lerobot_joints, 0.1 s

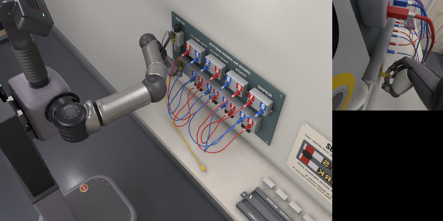R joints 89 13 82 77 59 97 5, 599 -15 145, 62 14 -77, -21 -92 -33, 0, tips 10 31 90, 15 49 92, 6 37 56, -8 34 50. Torso joints 767. Base. Camera -103 -914 1269, 36 52 -77, 80 -60 -4
{"j1.pos": 88.7, "j2.pos": 12.7, "j3.pos": 81.8, "j4.pos": 76.9, "j5.pos": 58.5, "j6.pos": 96.6, "j7.pos": 4.8, "grip.pos": 0, "thumb_x.pos": 9.9, "thumb_y.pos": 31.4, "thumb_z.pos": 89.5, "index_x.pos": 15.3, "index_y.pos": 48.6, "index_z.pos": 92.1, "middle_x.pos": 5.6, "middle_y.pos": 37.0, "middle_z.pos": 55.5, "ring_x.pos": -8.3, "ring_y.pos": 34.5, "ring_z.pos": 50.1, "t1.pos": 766.6, "forward.pos": 0.0, "left.pos": 0.0, "turn_left.pos": 0.0}

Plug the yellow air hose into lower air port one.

{"j1.pos": 88.9, "j2.pos": 12.9, "j3.pos": 81.9, "j4.pos": 77.4, "j5.pos": 58.6, "j6.pos": 96.7, "j7.pos": 4.8, "grip.pos": 8, "thumb_x.pos": 15.6, "thumb_y.pos": 22.8, "thumb_z.pos": 91.0, "index_x.pos": 14.8, "index_y.pos": 55.8, "index_z.pos": 91.5, "middle_x.pos": 5.6, "middle_y.pos": 37.5, "middle_z.pos": 60.5, "ring_x.pos": -8.3, "ring_y.pos": 34.1, "ring_z.pos": 55.5, "t1.pos": 766.6, "forward.pos": -0.1, "left.pos": 0.0, "turn_left.pos": 0.0}
